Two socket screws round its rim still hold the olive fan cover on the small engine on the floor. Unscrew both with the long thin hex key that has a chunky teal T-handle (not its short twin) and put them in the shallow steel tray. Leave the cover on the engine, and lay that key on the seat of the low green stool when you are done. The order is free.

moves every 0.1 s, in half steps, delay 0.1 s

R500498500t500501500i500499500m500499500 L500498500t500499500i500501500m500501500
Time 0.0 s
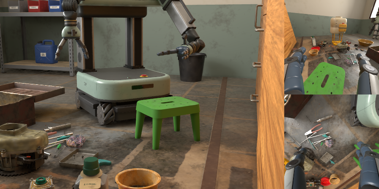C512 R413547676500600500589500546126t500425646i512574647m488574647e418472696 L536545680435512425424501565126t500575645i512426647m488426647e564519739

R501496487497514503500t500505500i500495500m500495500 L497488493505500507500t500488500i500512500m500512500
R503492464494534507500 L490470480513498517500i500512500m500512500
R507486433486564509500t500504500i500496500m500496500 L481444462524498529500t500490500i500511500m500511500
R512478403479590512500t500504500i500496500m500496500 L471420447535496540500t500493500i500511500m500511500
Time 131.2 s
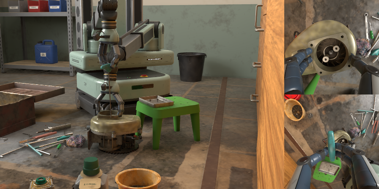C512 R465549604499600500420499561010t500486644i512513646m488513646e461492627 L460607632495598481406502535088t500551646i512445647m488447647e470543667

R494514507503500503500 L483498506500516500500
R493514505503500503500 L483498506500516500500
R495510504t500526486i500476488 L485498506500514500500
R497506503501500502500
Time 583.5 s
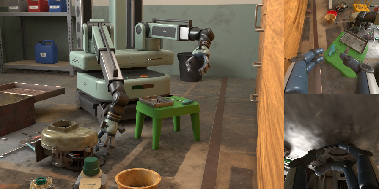C512 R453644606464591481560507420010t500475640i512525645m488479597e469578640 L565564672467568435411500546040t500529645i512472647m488472647e569522731

R470508467i500507503
R469508465494502502500i500513503
R469508465494502502500i500518503
R469508465494500500500t500500501i500521503
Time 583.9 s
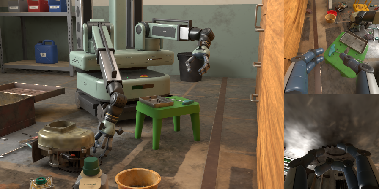C512 R450644602464591479560506420008t500475640i512522644m488479597e466578636 L564564672467568435411500546040t500529645i512472647m488472647e569522731

R467508463i500521503
R467508465494502500500i500521502
R466508466493502503500t500499500i500517502
R464508467494502502500i500509503
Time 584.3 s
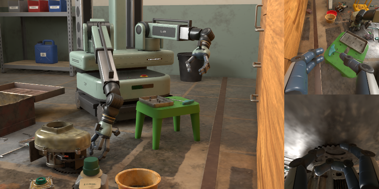C512 R447645597465591476561502421014t500475641i512534644m488479597e463579634 L565564672467568435411500546040t500529645i512472647m488472647e569522731

R460508468494502502500i500497504
R459508471494504502500t500501500i500491504
R456510474494504502500t500501500i500491504
R454512475
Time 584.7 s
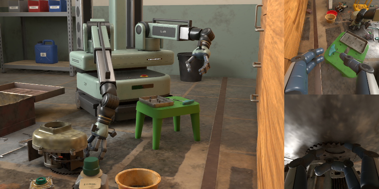C512 R444644593467590473562499422018t500474640i512540646m488479597e460579632 L565564672467568435411500546040t500529645i512472647m488472647e569522731

R450512476497506503500t500500499i500489502
R450512476497506503500
R457512482498506505500
R463512486i500486501
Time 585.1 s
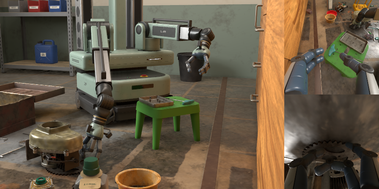C512 R440644590469590470563496423019t500475640i512544648m488479597e455579631 L565564672467568435411500546040t500529645i512472647m488472647e569522731

R469512493500508506500i500485502
Rt500501500i500486502
Ri500486502
Ri500486502
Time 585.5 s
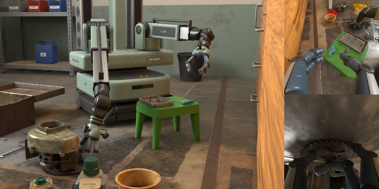C512 R437644588469590468563494423021t500475639i512548649m488479597e453579630 L564564672467568435411500546040t500529645i512472647m488472647e569522731

Ri500486502
Ri500487502
R486512497i500487502
R490508497i500488502
R498502501502508506500
R510494503501510504500i500488502
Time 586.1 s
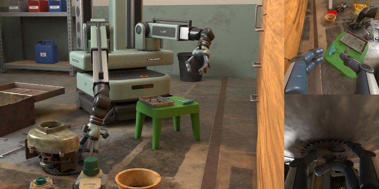C512 R437644588469589468563494422020t500476639i512548651m488479597e453579631 L565564672467568435411500546040t500529645i512472647m488472647e569522731

R516484509501518502500i500489502
R521476516497528497500
R522478524493536494500i500492501
R523486532490542491500i500495501 L500498500
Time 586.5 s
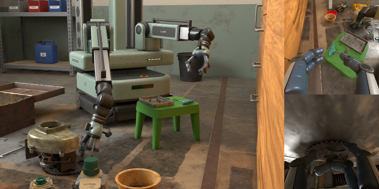C512 R440641591466589471552492415015t500476639i512538653m488479597e457576631 L564564672467568435411500546040t500529645i512472647m488472647e569521731

R521496533493538492500
R515500528493532494500
R511502517496520495500t500499500
R506500510
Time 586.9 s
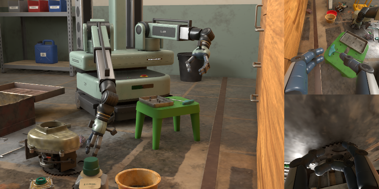C512 R443641595464590474535487407014t500476639i512535654m488479597e460576634 L565564672467568435411500546040t500529645i512472647m488472647e569521731

R503500503499504498500 L500500500
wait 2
R500498500
Rt500494501i500500498
Rt500512499i500506497
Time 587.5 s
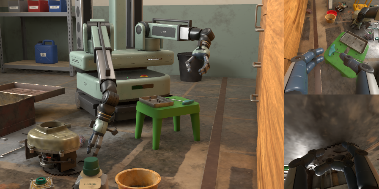C512 R443641596465590474533486407015t500475640i512535654m488479597e461576634 L565564672467568435411500546040t500529645i512472647m488472647e569522731

Rt500519498
Rt500524492i500503497
Rt500524489i500499497
Rt500523487i500496497
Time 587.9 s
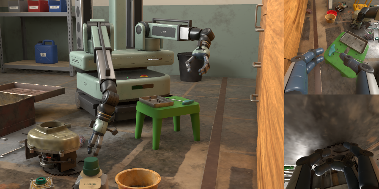C512 R443641596465590474533486407000t500498633i512538649m488479597e461576634 L565564672467568435411500546040t500529645i512472647m488472647e569522731

Rt500521485i500495497
Rt500519483
Rt500517482
Rt500514484
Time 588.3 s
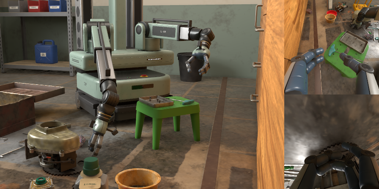C512 R443641596465590474533486407000t500516621i512533646m488482597e461576634 L565564672467568435411500546040t500529645i512472647m488472647e569522731

Rt500511485
Rt500510486
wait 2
R499504498t500510486
R501510497
R501520497
